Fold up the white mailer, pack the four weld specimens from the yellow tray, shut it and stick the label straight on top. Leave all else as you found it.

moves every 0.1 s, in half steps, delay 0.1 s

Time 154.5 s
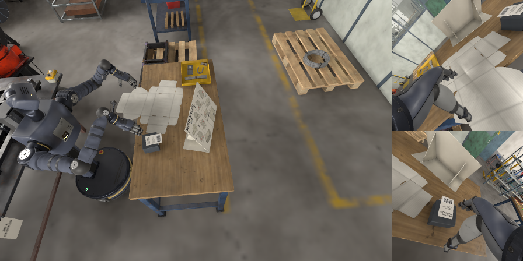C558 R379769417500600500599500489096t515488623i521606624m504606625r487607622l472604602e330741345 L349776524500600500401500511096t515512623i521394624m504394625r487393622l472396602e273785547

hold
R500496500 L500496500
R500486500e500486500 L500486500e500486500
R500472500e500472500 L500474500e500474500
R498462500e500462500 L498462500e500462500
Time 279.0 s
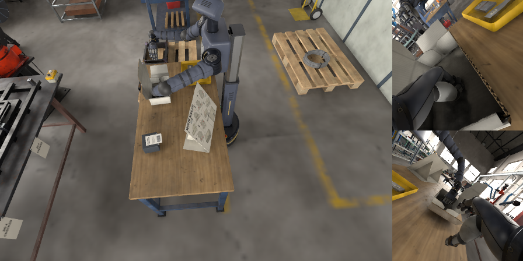C558 R393788620506584446509445417083t515498625i521596626m504596625r488594621l472596607e460762657 L407823535500600503510503401000t534434600i520458563m505460564r490463559l478462554e438722462

R496506500t500504500i500497500m500495500r500496500
R494506499t500505500i500491500m500495500r500495500l500495502
R494506497t500505500i500495500m500495500r500496500
Rt500505500i500496500m500495500r500495500l500493502
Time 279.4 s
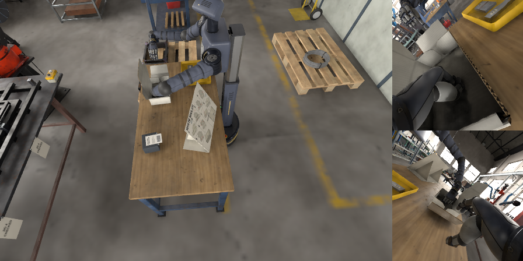C558 R393789619506584446509445417071t515503624i521589626m504590625r488588621l472591609e460762657 L407823535500600503510503401000t534434600i520458563m505460564r490463559l478462554e438722462

R496506500t500505500i500496500m500495500r500496500
R496506500t500505500m500495500r500495500l500496500 Lt500515514
R494506497t500504500i500496500m500495500r500496500l500497500
R494524497t500504500i500496500m500495500r500496500l500497500
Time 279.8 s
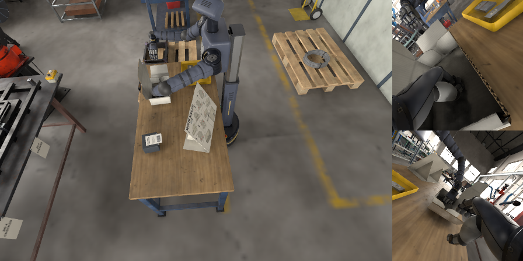C558 R393789619506584446509445417061t515509624i521585626m504584625r488583621l472585610e460762656 L407823535500600503510503401000t534434600i520458563m505460564r490463559l478462554e438722462

R496554498t500504500i500496500
R497578494i500499500m500499500
R495590487t501515498i500493499m500496499
R498562476t499500500i500499500m500501500r500501500l500501500
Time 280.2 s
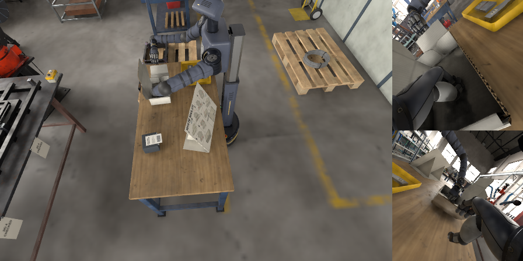C558 R393801618506584445509445417054t515513624i521582626m504581626r488581621l472583610e460764654 L407823535500600503511503401000t534434600i520458563m505460564r490463559l478462554e438722462

R500506464498500500500t500497500i500501500
R500468456494500499500t499489501i500507500m500506500r500505500l501504500e516510504
R501460448488500499500t500493500 Lt499515514
R504466440482500496500t500494500i500506500m500506500r500506500
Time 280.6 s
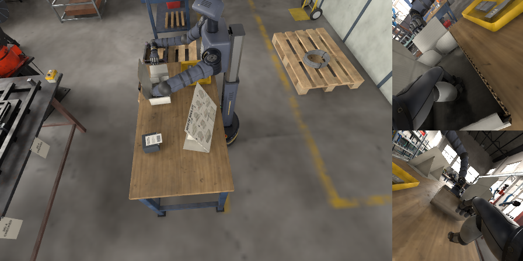C558 R394800607506581442509441419059t515510624i521584625m504584625r488585621l473587610e461768651 L406823535500600503511503401000t534434600i520458563m505460564r490463559l478462554e438722462

R503474434480500496500l500503499
R503482430482500498500t500495500i500505500m500506500r500505500l500505499
R503490428486500499500i500503500m500505500
R503500426490500497500m499505500
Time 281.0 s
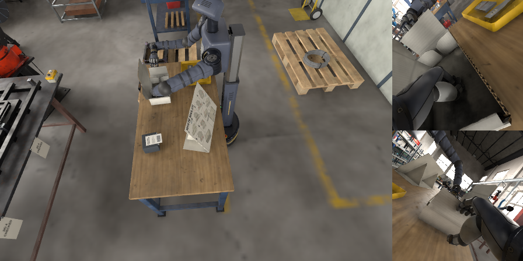C558 R396795592507573432508432427070t515505624i521589625m504590625r488590621l473591608e463773645 L407823535500600503510503401000t534434600i520458563m505460564r490463559l478462554e438722462

R503510426494500497500m500502500
R505520432494500499500t500504500i500498500m500499500r500498500l499500500
R502530444492500499500t501510500i500495500m500496500
R500534456500500500500t501520499i500490500m500494500r500496500l500499500
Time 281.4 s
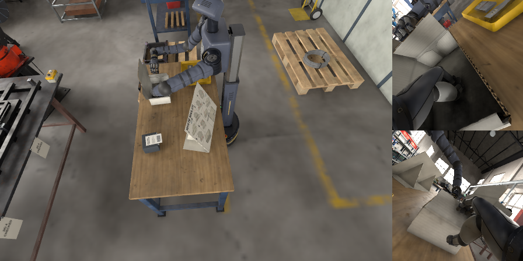C558 R397798577508569428508428431065t515508624i521587625m504588625r488589621l473589609e464777637 L407823535500600503510503401000t534435600i520458563m505460564r490463559l478462554e438722462

R499532468514500501500t502532495i500483499m500491499
R498528478524500502500t501522497i500486499m500491500r500496500l500498500
R497526486530500503500t499488501i500501500m500499501r500497500l499501499
R498522484526500503500t499482501i500506500m500503501l499501499e499494512 Lt499514513
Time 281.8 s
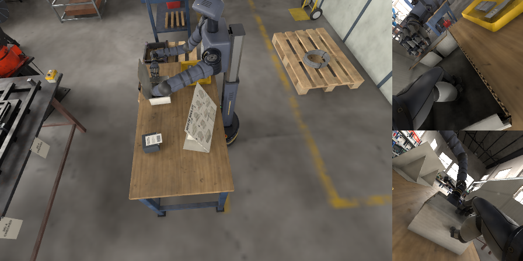C558 R398802573506578437509437423038t516526623i521578625m504580625r488586621l474584611e464777636 L407823535500600503510503401000t534435601i520458563m505460564r490463559l478462554e438722462

Rt499479501i500507500l499502499
Rt500491500i500505500m500502500l499503499
Rt501500500
Rt500504500i500499500
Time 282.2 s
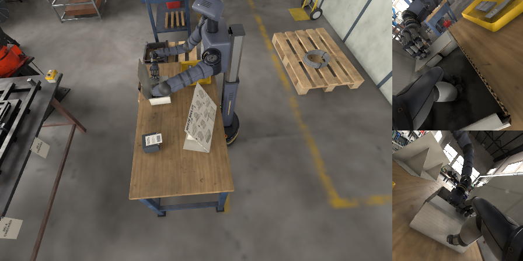C558 R398804571506583444509444418065t515505624i521585625m504585625r488584621l473582611e464777638 L407823535500600503511503401000t534435600i520458563m505460564r490463559l478462554e438722462

Rt500504500m500499500
Rm500498500
R496504500i500498500m500498500
R496508500508500499500t500504500i500498500m500499500r500495500l499500498
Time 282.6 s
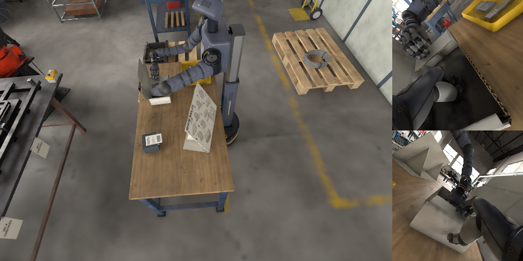C558 R398804571506583444509444418060t515510624i521585625m504585625r488584621l473583611e464777638 L407823535500600503511503401000t534435600i520458563m505460564r490463559l478462554e438722462

R496514498520500502500t500508500i500496500m500498500l499499498
R496516496528500503500
R496516496530500503500t500506500i500495500m500497500r500497500l500498499
R494516497530500503500t500505500i500495500m500496500r500496500l500497500
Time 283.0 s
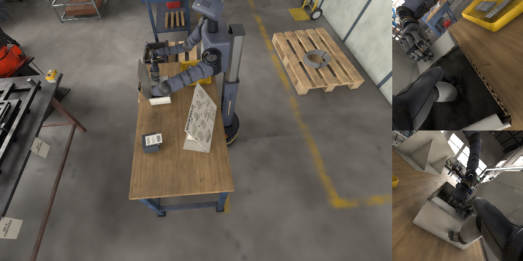C558 R398807571504591460510460409051t515517624i521582625m504583625r488579621l472581609e463775639 L407823535500600503510503401000t534435600i520458563m505460564r490463559l478462554e438722462

R494516499530500503500t500505499i500495500m500496500l500497500
R496516500528500503500t500505499i500495500m500496500r500496500l500496500
R496516500526500503500t500504499i500495500m500496500r500496500l500496500 Lt500513514
R496514500524500502500t500503500r500499500
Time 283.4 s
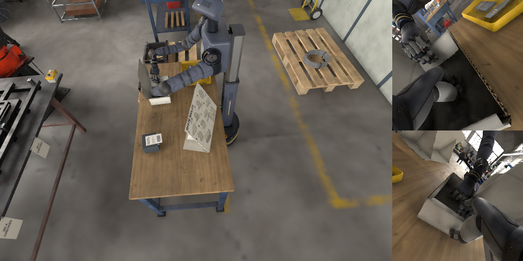C558 R398809572502597478511478403042t515521624i521578625m504579625r488575621l472577609e461773640 L407823535500600503511503401000t534435600i520458563m505460564r490463559l478462554e438722462

R494512501522500500500t500504500i500496500m500497500r500499500l500497500
R494510503518500500500i500496500m500497500
R496510504516500502500t500503500i500496500m500497500l500497500 Lt500514514
R495508506512500501500t500503500i500495500m500497500l500497500
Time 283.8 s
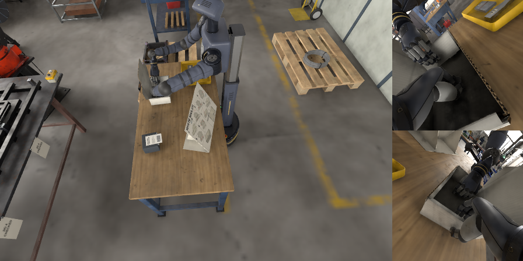C558 R398811572500600494511494401034t515525624i521574625m504575625r488574622l472573609e457771640 L407823535500600503511503401000t534434600i520457563m505460564r490463559l478462554e438722462

R495508506t500503500m500497500r500499500l500497500
R493506505496500500500t500503499i500495499l500497500 Lt499515514
R493504507488500499500t500503499i500495499m500497499
R493502507486500499500l500498500
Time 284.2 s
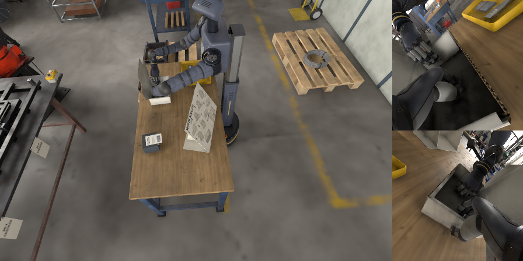C558 R398811573500600493511493401029t515528623i521572625m504573625r488573621l472569609e458771640 L407823535500600503511503401000t534434600i520457563m505460564r490463559l478462554e438722462

R493502507484500496500t500503499i500495499m500497499r500499500
R493502507484500496500t500504500i500494499m500497500
R495502508484500498500t500505499
R495502508482500498500t500506499i500494499m500497500r500499500
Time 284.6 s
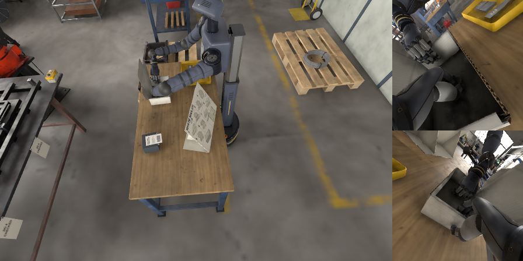C558 R398811574502598481511481402025t515531623i521571625m504571625r488572621l472568609e460773641 L407823535500600503511503401000t534434600i520457563m505460564r490463559l478462554e438722462

R495502508480500496500t501507498i500493499m500496499l500498500
R493502507478500496500t501507499i500492499m500495499r500499500
R493502507478500498500t501508498i500492499r500498500 Lt499515514
R495502508478500498500t501509498i499492498m500496499 Lt499516514
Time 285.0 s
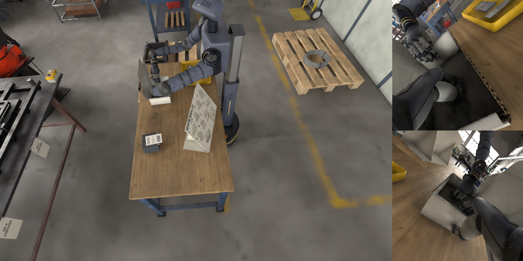C558 R398811575504594466510466407019t516533623i521567625m504568625r488571621l472567609e462774641 L407823535500600503510503401000t534434600i520457563m505460564r490463559l478462554e438722462

R495502506476500498500t501511497i499491498m500495499r500498500l501498500
R495502506476500496500t501512497i499490498r500498500
R493502505478500496500t501513496
R493502505482502498500t502515495i500490497m501495498r500498500
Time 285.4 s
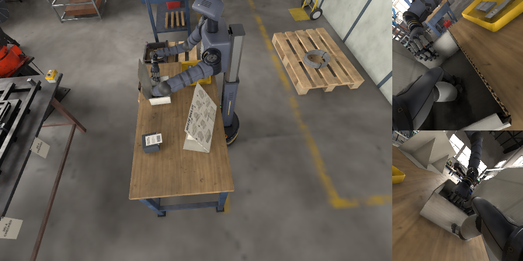C558 R398811575506587451510451414018t515534623i520566626m504567625r488569621l472568610e463776639 L407823535500600503511503401000t534435600i520457563m505460564r490463559l478462554e438722462

R496502504490502499500t502517494i500488496m501494498r500498500
Rr500497499l500496499
Rt502518493i500487496m500493498
R496502502506500501500t502520493r500497499
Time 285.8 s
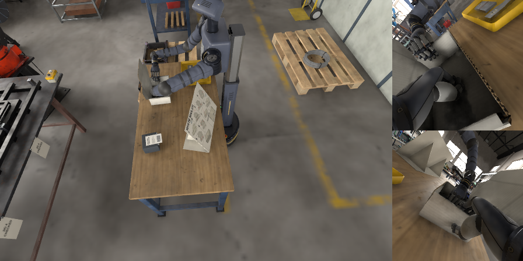C558 R398811575505585448510448415017t515534623i521566625m504567625r488568621l472569609e464776638 L407823535500600503511503401000t534435600i520458563m505460564r490463559l478462554e438722462

R494500497522496502500
R496500498532494503500t502521492i499486496
R496502498534494505500t502523490i499484495m500492497 Lt500515514
R496504496536494506500t502524490i499483495m500492497l500498500
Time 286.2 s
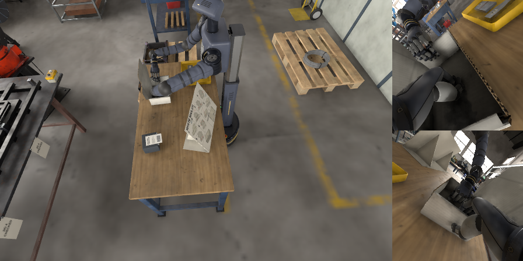C558 R398810575504594467515467407016t516535623i521566625m504566625r488566621l472566609e461773640 L407823535500600503511503401000t534435600i520458563m505460564r490463559l478462554e438722462

R496506496536494506500t502525489i499482494m500491497
R496508498528494503500t502526489r500498500
Rt502527488r500498500l500499500
R496510504t502529486i500482494m501493498r500498500
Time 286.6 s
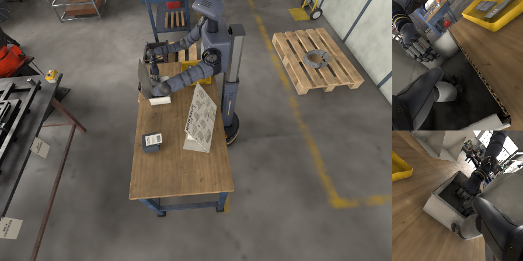C558 R398810574502599485519485403015t516535623i520565625m503564624r488564621l472565609e457771640 L407823535500600503511503401000t534435600i520458563m505460564r490463559l478462554e438722462

R496510504502500500500
Rt502531485i500481494r500497500l500499500
hold
R496510504504500498500t502532484i499480493m500492498r500497499
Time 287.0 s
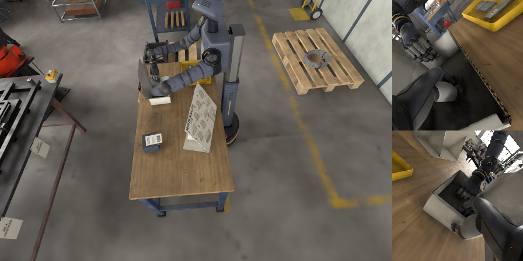C558 R398810574502599485519485403014t516535623i521565625m504564624r488563621l473563609e457771640 L407823535500600503511503401000t534435600i520458563m505460564r490463559l478462554e438722462

R496512502508502499500t503533483r500496499l500499500
R496512500510504499500t503534482i499479492m500491497
R496512498510506501500r500497499l500499500 Lt500514513
R496512498510506501500t501519493i500490497m501496499r500499500
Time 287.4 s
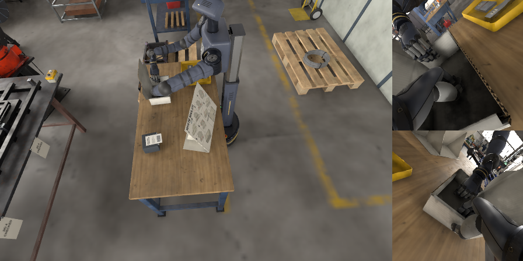C558 R398810574501600490517490402014t516534624i520564624m503563624r487562621l473562609e457771640 L407823535500600503511503401000t534435600i520458563m505460564r490463559l478462554e438722462

R496514498510506499500t500501500i500501501m500500501r500501500l500501500
R496514496510506499500t501499500i500502501m500502501r500502500l500502500
R496514496510506501500i500503500m500502500r500502500l500503500
R496510496506504501500t501502499i500500499l500501500
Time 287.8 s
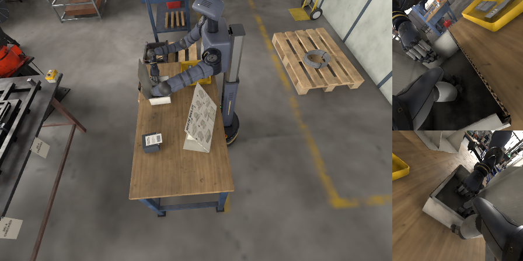C558 R398811574500600497512497401020t516531624i520566625m504566625r487564621l473564609e457771640 L407823535500600503511503401000t534434600i520458563m505460564r490463559l478462554e438722462

R496508500500504498500t500502499i501500500l500501500
R496506502494502497500t500511497i501495499m500498500l500499500
R496504504488500499500t501524492i501488497m500495499r500498500
R496504504486500499500t504537482i500481493m501490497r501496499
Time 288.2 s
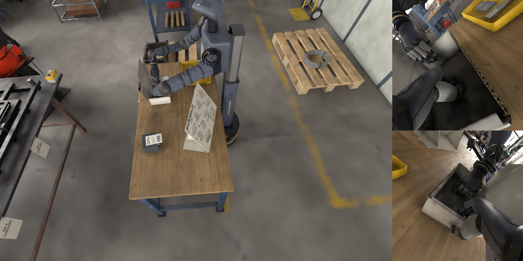C558 R398811574500600494511494401018t516532624i521565625m504566625r487565621l473564609e458771640 L407823535500600503511503401000t534434600i520458563m505460564r490463559l478462554e438722462

R496504504484500496500t505541478i499478492m501488496r501495499
R496504502484500496500i499478491r501494498
R496502502486500497500i499477491m500488495 Lt499514514
R496502502484500498500r500494498
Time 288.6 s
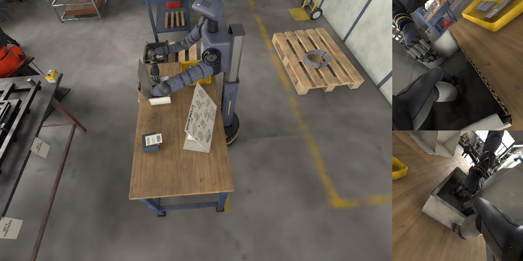C558 R398811575502599484511483402011t516537623i520563624m504563624r488563621l473564609e460772641 L406823535500600503510503401000t534435600i520458563m505460564r490463559l478462554e438722462

R496502500482500498500t505536480i500480492
R496500498480500496500t506535480i500482493m500492497l500499500
R496498496476500496500r500498500l500497500
R496498498472500497500l500499500
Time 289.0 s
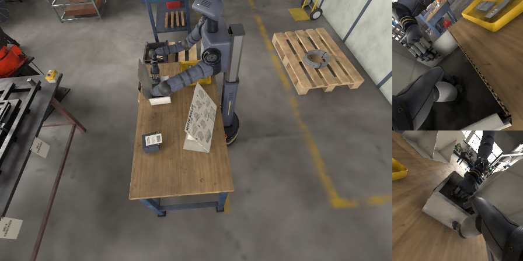C558 R397812576503595470510470405004t516540622i521559624m504560623r488561620l473564609e462774641 L406823535500600503510503401000t534435600i520458563m505460564r490463559l478462554e438722461

R496498498472500497500
R496498498472500497500i499482492r500496499l501497499
R496498500470502497500
R496498500474502497500
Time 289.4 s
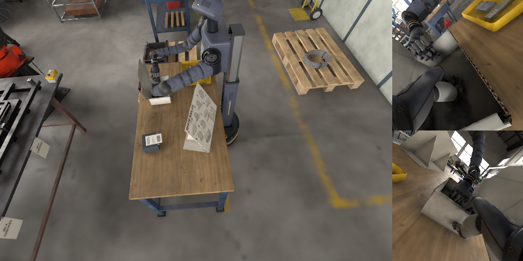C558 R398812576505588453510453412005t516539622i521559624m504559623r487561621l473568609e463776639 L406823535500600503510503401000t534434600i520458563m505460564r490463559l478462554e438722462

Rr501495498l501495499
hold
hold
R496498498498502500500i499483492l500496500
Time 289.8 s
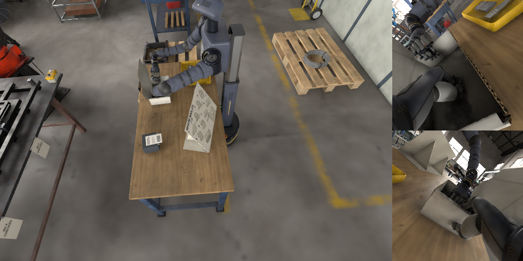C558 R397811576506587452511451413005t516539622i521559624m504559623r488560621l473568609e463776639 L407823535500600503510503401000t534434600i520458563m505460564r490463559l478462554e438722462

R496496496512498501500e493490509
R497496494522496504500
R497498492528494505500t505534481m501492496
R499498490530494505500
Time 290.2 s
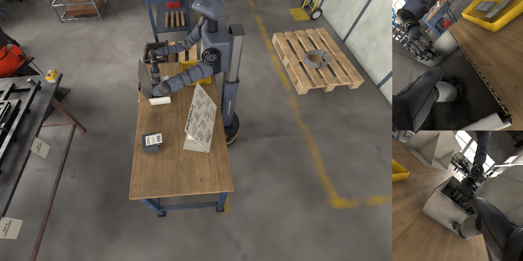C558 R397811576504595469515468406004t517540622i522559624m504559623r488559621l473564609e460773641 L406823535500600503510503401000t534434600i520458563m505460564r490463559l478462554e438722462

R499498490532494505500
R499500492526494503500 Lt498515514
R498500496514498501500
hold
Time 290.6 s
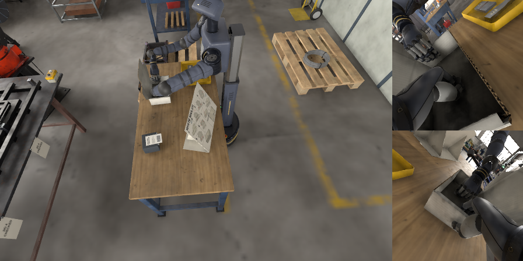C558 R397811575502599487519486403003t517540622i522558623m504558623r488557620l473564609e457770641 L407823535500600503510503401000t534434600i520458563m505460564r490463559l478462554e438722462

hold
L504482496
L506436497
R498500500500500500500t504535481i498480492m500491496l500499500 L504402498t500509508
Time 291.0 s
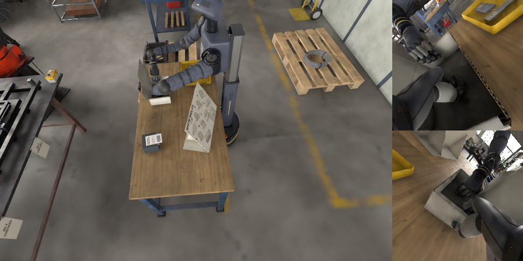C558 R397811575503599486519486403003t517541622i522559624m505558623r488558620l473564609e457770641 L407817534500600501510501401000t533447613i520458563m505460564r490463559l478462554e437715461

L514390505t502491493
R502500502 L542408522t502487489
L564436541t501488489
Ri503477490m501489495r500499500l500499500 L560464562t500494494
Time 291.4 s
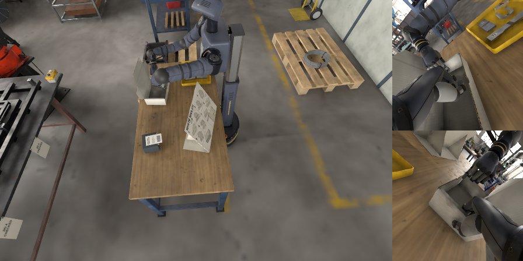C558 R397811575503599486519486403002t518542623i516561624m504558623r488556619l473563609e457770640 L415797539499600500511500401000t534437604i520458563m505460564r490463559l478462554e438693464

L544482585
L520496600
Rt497535479i492476488r500499500 L499504606
Rt497537478i490478489r500496499l499499500 L490518603
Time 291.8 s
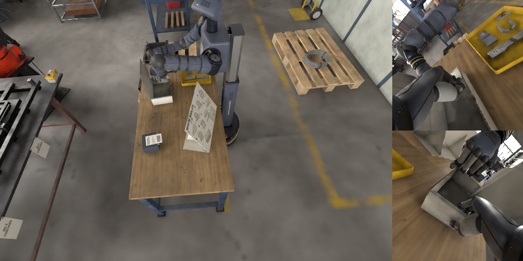C558 R397811575502599486519486403003t522540623i528558624m504558623r488558620l473562609e457770641 L421795560500600500511500401000t534435603i520458563m505460564r490463559l478462554e433687486

L489530591
Rt499535480i497477490r500496499l500499500 L492536556
L498536518
L500532496
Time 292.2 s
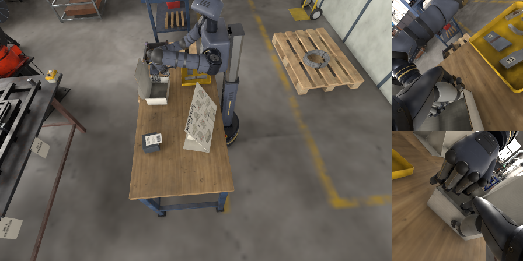C558 R397811575502599486519486403002t521541623i526560625m504557623r488555620l473561609e457770641 L419803573500600500511499401000t534435603i520458563m505460564r490463559l478462554e431694499

Ri494475488r501497499l500499500 L501526492
L501522494
L501524494
Rt498535480i498477489l500499500 L499524494
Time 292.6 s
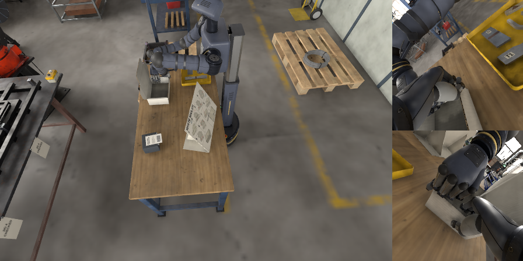C558 R397811575502599486519486403002t519541623i521559625m504557623r488555620l473560609e457770640 L420807572500600500510500401000t535435602i520458563m505460563r490463559l478462554e430698498

L499528492
L499536488m501500502
Ri501478490m501489494r500496498l500499500 L499544486
L500544484
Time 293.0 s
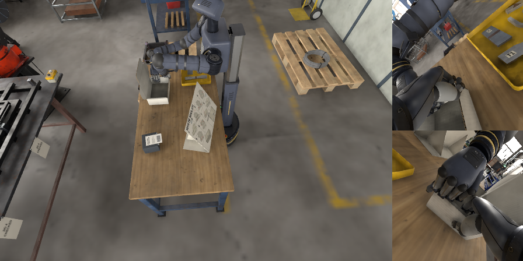C558 R398811575502599487519486403002t517541623i518559625m504558623r488556620l473559609e457770640 L419808572497600502510503401000t535435602i520458563m506460560r490463559l478462554e430700497

hold
Ri504479491l500499500 Lt499499499
Lm500500505
Rt500531483i500480492m500490495
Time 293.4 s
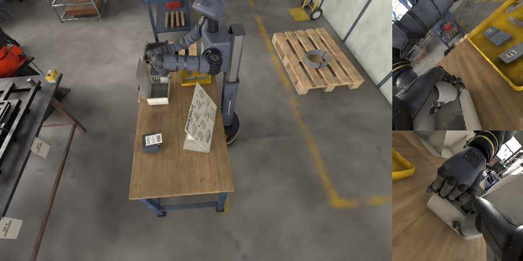C558 R397811575502599486519486403003t518541623i528560625m505558623r488556620l473558609e457770640 L419808572497600503510503401000t535435602i520458563m506460560r490463559l478462554e430700497

Rt497525488m500492496r500497499 Lm500500506
Rt495518492i493484493m499494497r500498499
Rt497514495i499490497m500495498 Lm500500506
Rt498512496i501493498 L500544484m500499506
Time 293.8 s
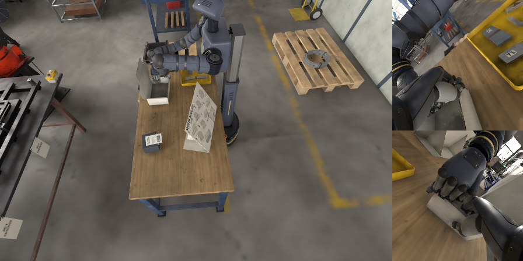C558 R398811575502599487519486403004t515540624i520560625m504558623r488556620l473558609e457770640 L419808572497600503510503401000t535435602i520458563m506461561r490463559l478462554e430700497

Rt499511496m500496498r501499499l499501500 Lm500499506
Rt499508497i500494498m500497499r500499500 Lt499499500m499498507
Rt500503499i500498499m500499499r500499500l500500501
Rt500499500i500501500m500501500r499500500l501500500 Lm500498507
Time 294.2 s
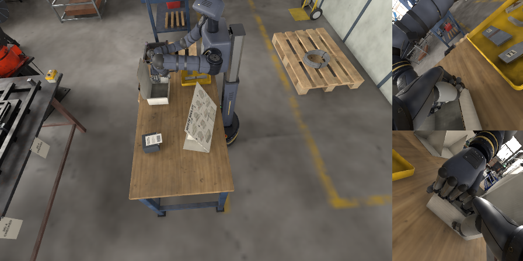C558 R398811575502599487519486403005t516539624i520561626m504558624r488556621l472559609e457770640 L419808572496600503510503401000t534435602i520458563m505461562r490463559l478462554e430700496

Rt500498500i500502500m500502500r500502500l501502500 Lt500500499m500498507
Rt499497500i499503500m500503500r500504500l500504499 Lt500500499m501498507
Ri499503500m500503500
Rm500501500 Lm500498507
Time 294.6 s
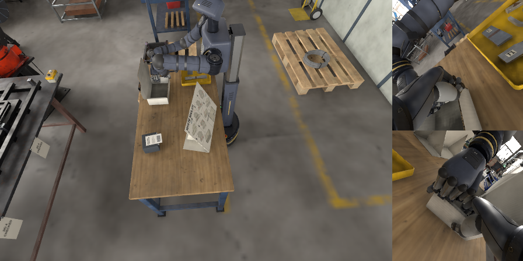C558 R398811575502599486519486403012t516536624i519564626m504561624r488560621l473562608e457770640 L419807572496600503510504401000t534435601i520458563m505460563r490463559l478462554e430700496

Rt500496500i501499500r500502500l500502501 Lm500498507
Rt500493500i501501500m500502501r500505501l500505501
Ri501501500m500503501r500505501 Lm500498507
Ri501502500m500503501
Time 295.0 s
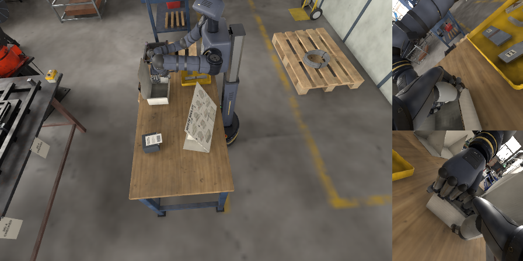C558 R398811575502599486519486403019t515530624i520565626m504563625r488564621l473567609e457770640 L419807572496600503510504401000t534435601i520458563m505460563r490463559l478462554e430700496

Rr500502500
Rt500496500i501503499m500504500r500504500l499504500 Lm501498507
Ri500503500
Rm500503500
hold
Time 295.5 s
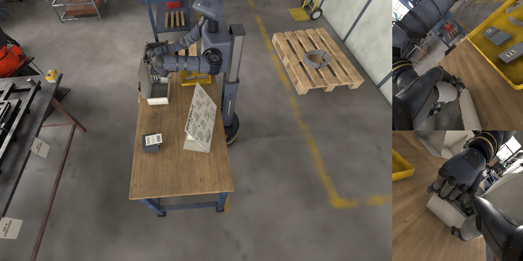C558 R398811575502599486519486403028t515526624i521568625m504568625r488569621l472571609e457770640 L419807572496600503510504401000t534435601i520458563m506460564r490463559l478462554e430700496

L499542488
L499522490
L499496492
L495458485m500498505
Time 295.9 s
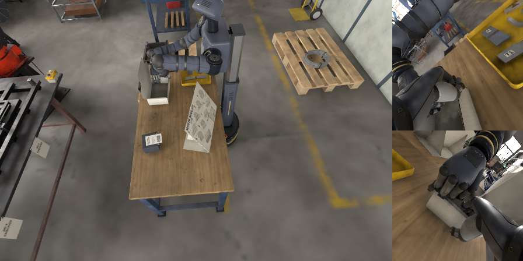C558 R397811575502599486519486403028t515525624i521569626m504568625r488569621l472571609e457770641 L420807570498600502510502401000t534435601i520458563m506459569r490463559l478462554e430698496

R498492500t500497500i500503500m500503500r500503500l500503500 L495422471496502496500m499500500
R504450498 L498426438498504498500m499501496e520448424
R506410501t500496500i500504500m500504500r500504500l500504500 L499454405500504500500
R503400510502508500500t500495500i500505499m500505500r500505500l500505500 L493476391500506500500m500501495
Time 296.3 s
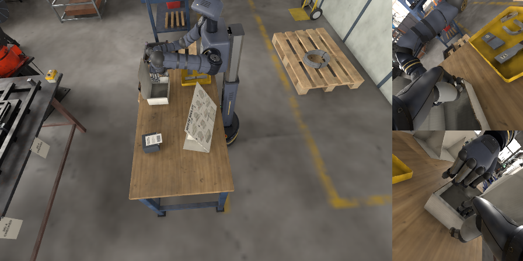C558 R397801575502599486519486403034t515523624i521572626m504571625r488572622l472574609e455768643 L419793558499600500508500400000t534435601i520458563m505459567r490463559l478462554e434688481

R506410525504518498500i500503499 L489482388500506498500
R512436543506528499500t500494500i500505500m500505500r500505500l500505500 L491484391498504498500
R517460554508534499500 L495482393
R519474556508536497500t500495500i500505500m500505500r500505500l500504500 L497482393e556512401
